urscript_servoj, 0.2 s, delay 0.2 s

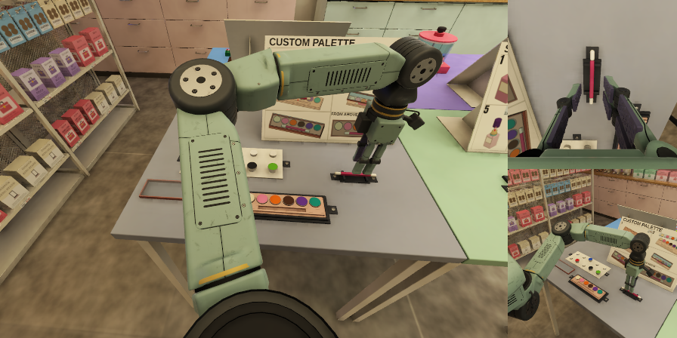R joints -24 110 85 99 69 92 12, 664 -237 66, -1 1 -100, -100 -2 0, 36. Torso joints 564. Camera 236 6 473, 68 5 -73, 7 -100 0
servoj([-0.4146, 1.9207, 1.4804, 1.7284, 1.2078, 1.6079, 0.2178])
rq_move(179)
set_torso([0.564])

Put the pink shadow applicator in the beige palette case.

servoj([-0.4031, 1.9134, 1.4915, 1.7213, 1.2228, 1.5951, 0.2178])
